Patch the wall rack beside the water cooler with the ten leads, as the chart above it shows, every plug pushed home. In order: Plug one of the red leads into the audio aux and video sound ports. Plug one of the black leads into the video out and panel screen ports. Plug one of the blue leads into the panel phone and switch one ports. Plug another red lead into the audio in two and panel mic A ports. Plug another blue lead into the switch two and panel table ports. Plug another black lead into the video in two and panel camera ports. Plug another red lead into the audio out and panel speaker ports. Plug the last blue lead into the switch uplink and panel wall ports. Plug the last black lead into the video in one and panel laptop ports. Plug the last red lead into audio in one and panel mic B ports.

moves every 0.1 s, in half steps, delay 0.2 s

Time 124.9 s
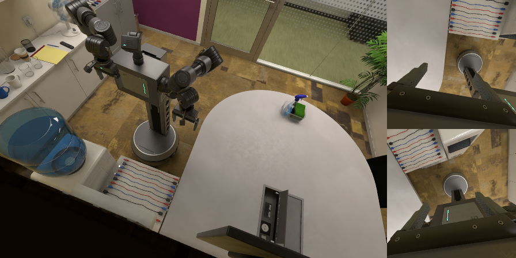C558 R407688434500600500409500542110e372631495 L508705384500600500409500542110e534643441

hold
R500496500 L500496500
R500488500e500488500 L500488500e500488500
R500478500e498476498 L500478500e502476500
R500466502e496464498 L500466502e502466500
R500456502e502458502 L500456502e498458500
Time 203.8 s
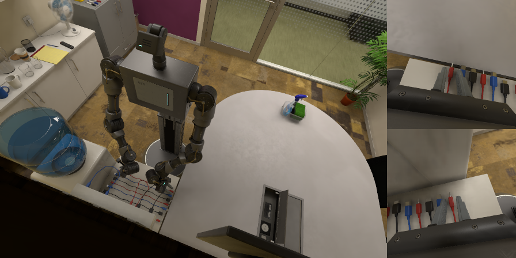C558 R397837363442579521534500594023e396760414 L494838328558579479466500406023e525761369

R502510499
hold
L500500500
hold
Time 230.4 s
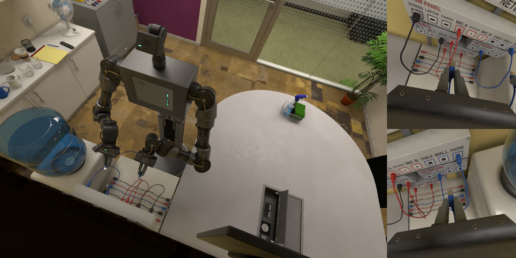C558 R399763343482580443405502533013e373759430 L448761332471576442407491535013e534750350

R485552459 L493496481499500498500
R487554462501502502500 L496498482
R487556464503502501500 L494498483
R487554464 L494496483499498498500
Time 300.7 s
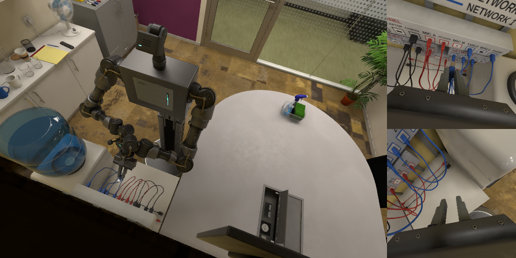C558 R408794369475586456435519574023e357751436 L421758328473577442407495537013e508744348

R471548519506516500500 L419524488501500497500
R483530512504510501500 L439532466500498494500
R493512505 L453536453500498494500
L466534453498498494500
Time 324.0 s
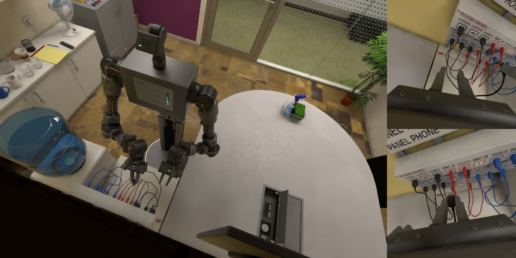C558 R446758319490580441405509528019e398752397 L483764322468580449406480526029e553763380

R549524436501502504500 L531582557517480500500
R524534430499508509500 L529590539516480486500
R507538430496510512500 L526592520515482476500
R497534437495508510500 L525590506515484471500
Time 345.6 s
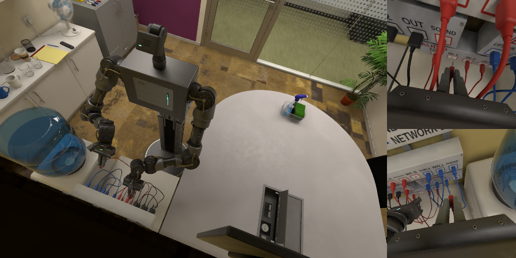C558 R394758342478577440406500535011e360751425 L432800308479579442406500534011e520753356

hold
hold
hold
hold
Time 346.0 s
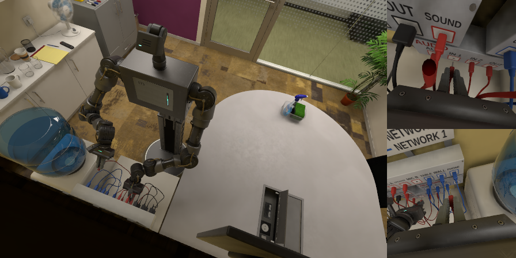C558 R393758339476575438406499535011e359750424 L432806306479579442406500534011e518754357

R500500500 L499500496
L497500492502498499500
L494500489
L494500489
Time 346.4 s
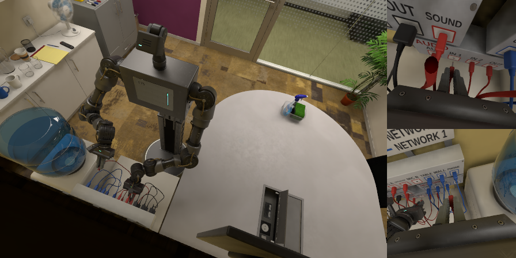C558 R393758339476575438406499535011e359750424 L432806306479579442406500534011e518754357

L495500487
L495500487
L495498485
L494500483
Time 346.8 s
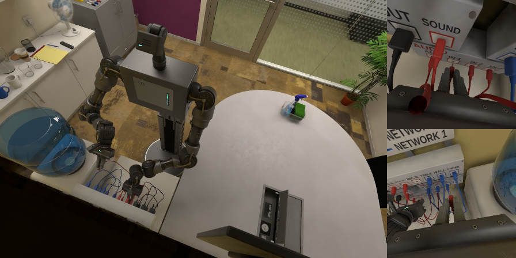C558 R393758339476575438406499535011e359750424 L431806303479579443406500533011e516753357

L493500481
L493500481
L491500476
L491500474
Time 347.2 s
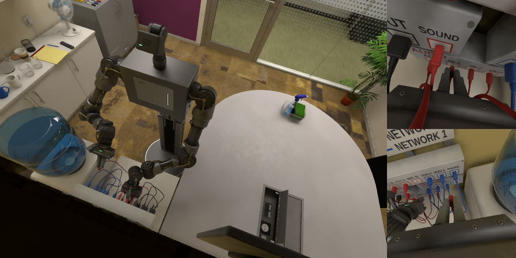C558 R393758340476575438406499535011e359750424 L430806301480580443406500533011e514753357

L492500477
L493500481
L496500489
L498500494
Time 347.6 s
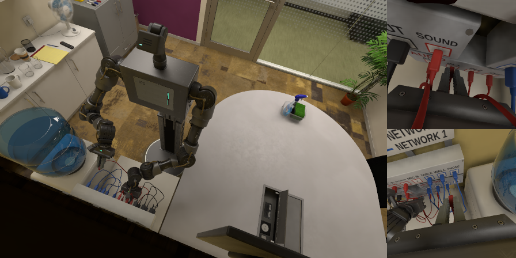C558 R394757340476575438406499535011e359750424 L430806300480580444406500534011e513752357

L500500500
L501500504
hold
hold
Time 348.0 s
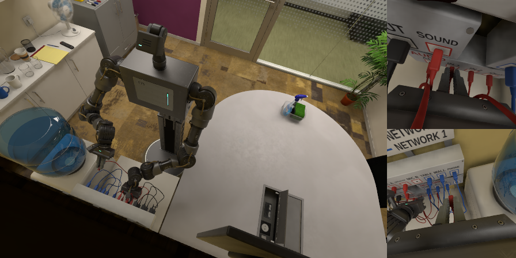C558 R393758339476575438406499535011e359750424 L430806300479579443406500534011e514752357

L501498504500500500510
hold
hold
hold
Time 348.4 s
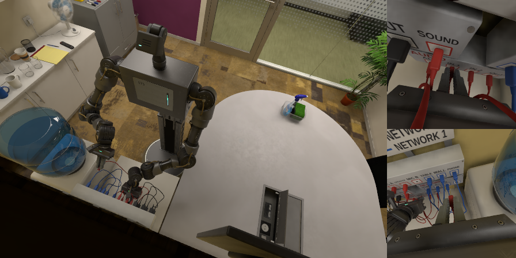C558 R393758339476575438406499535011e359750424 L430806300479579442406500534011e514753357

L501498504
L505486513
L509470524
L513452538501502502500
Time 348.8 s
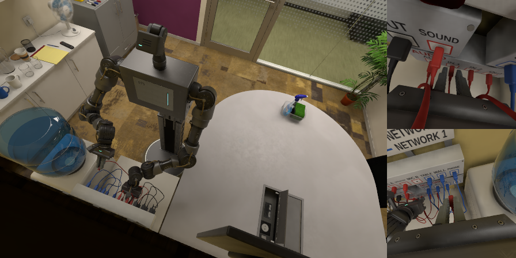C558 R393758339476575438406499535011e359750424 L430806301479579442406500534021e515753357

L517438547
L520426557501504504500
L521418560502504506500
L523414564502504506500
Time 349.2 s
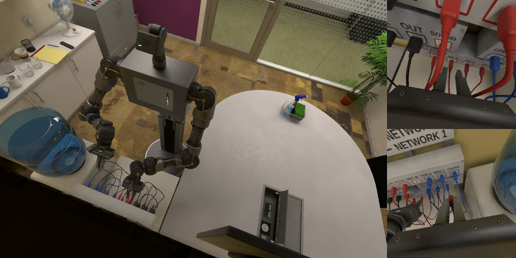C558 R393758339476575438406499535011e359750424 L433797308478579443406499534021e521753356

R504500499 L522410567501506504500
R521500493502498499500 L522410567502506506500
R541500483 L525414565502504506500
R563500473503496497500 L537428568505498509500
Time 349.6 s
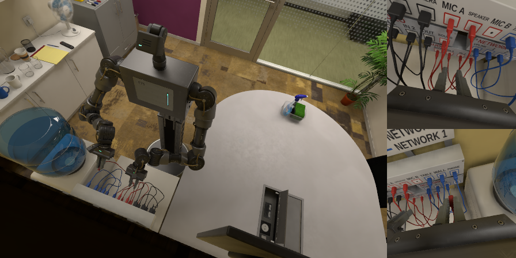C558 R394758339476575438406499535011e359750424 L437779322472578444408494538021e528753354

R580502467505494496500 L555450570510490509500
R590504460504494494500 L572490564515482512500
R588508454503494497500 L583528555518474515500
R563518444503498497500 L588554545517472511500
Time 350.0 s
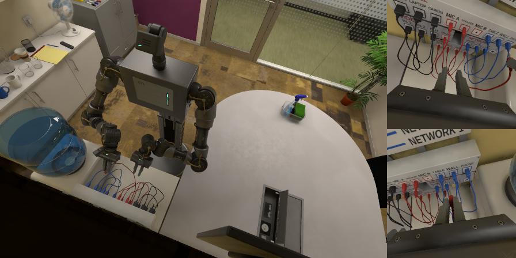C558 R405758334479577439405500532011e367751415 L445764336468578447408487537021e533750350

R533530437 L588566539515472505500
R501536438502504499500 L585574531512476498500
R484538444500506500500 L584580527512478492500
R479530454500506500500 L583582525512480487500
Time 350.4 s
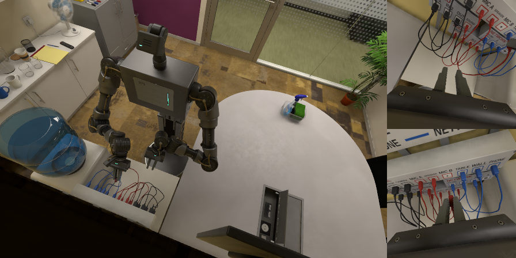C558 R419762323482579441405501531011e379751405 L463772346471582450404477517021e549750352

R484522467 L583582524511480483500
R492512484 L585580523511480483500
R496504495 L582578522512480485500
L573572521512482485500
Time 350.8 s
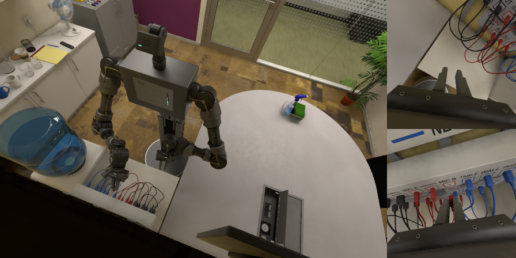C558 R416768313480579442406500534011e384752403 L480789351486587453401484500021e563749356

L564562518510486488500
L550548514507488491500
R500500500 L538534510504490494500
L519518506
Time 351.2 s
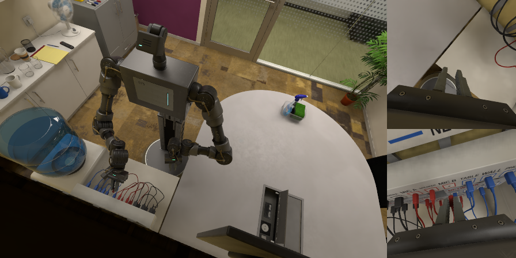C558 R415769312479579442406500534011e384752403 L496805355500592460401494487021e572749364

hold
hold
hold
hold
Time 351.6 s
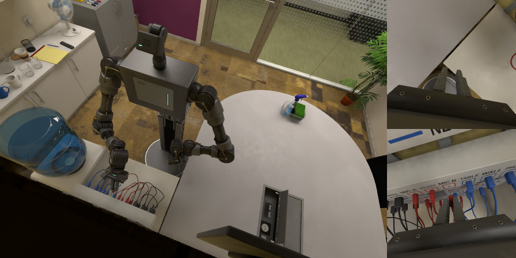C558 R415769312479579442406500534011e384752403 L501809356504592462402497482021e574749366

R499500496
R497500492499500503500
R497500491
R494500489
R493500487
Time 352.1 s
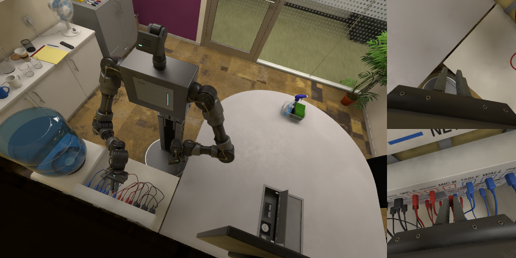C558 R415769311479578442406499534011e384751402 L501809356504592462402497482021e574749366

R495500485
R495498485
R494500483
R493500479
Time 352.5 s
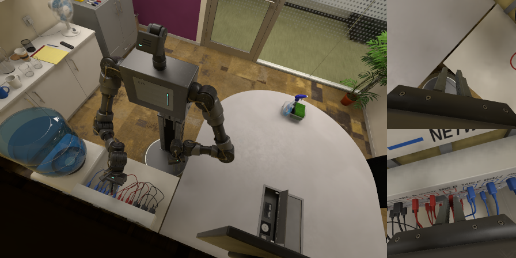C558 R414769308479578442406499534011e385751401 L501809356504592462402497482021e574749366

R493500479 L499500498502500499500
R491500476497500499500
R490500472
R492500477
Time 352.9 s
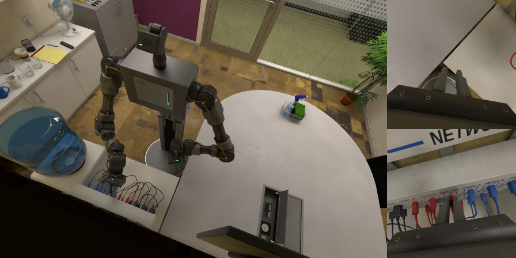C558 R413769307479579443406499534011e387751400 L501809357505592462402498482021e575749366

R493500479
R495500485
R497500492
R499500498
